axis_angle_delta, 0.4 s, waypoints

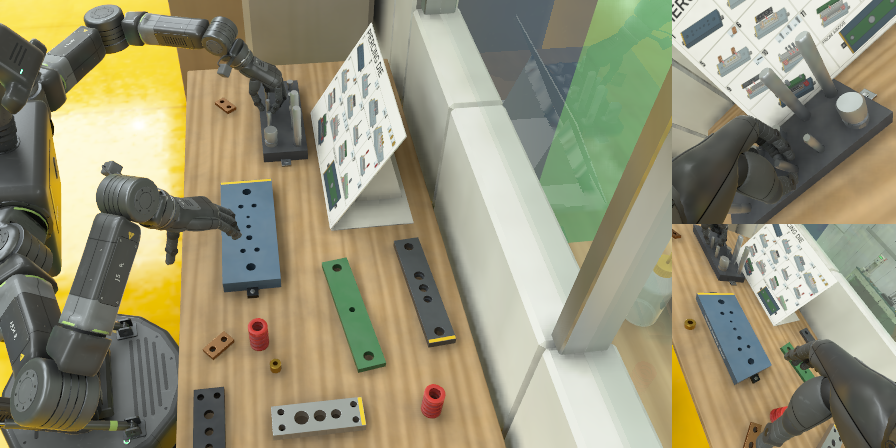R 369 -269 222, 0 1 -100, 91 42 0, 96, tips 15 -12 123, 21 106 124, 4 106 125, -13 107 122, -28 104 102. L 600 295 55, 0 0 -100, -96 26 0, 14, tips 15 -31 124, 24 -60 125, 7 -59 125, -10 -40 66, -21 -39 60. Base. Camera 384 -1108 1163, 19 65 -74, 97 -26 1

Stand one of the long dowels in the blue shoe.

right position: 0.0 0.0 -0.1; rotation: 0.09 -0.47 -0.88 0.6; thumb: 0.0 0.0 0.0
left position: 0.0 0.0 0.1; rotation: -0.12 -0.99 0.02 0.2; gripper: 0.2; thumb: 0.0 -0.5 0.0; index: 0.0 0.8 0.0; middle: 0.0 0.6 0.0; ring: 0.0 0.1 0.0; little: 0.0 0.0 0.0
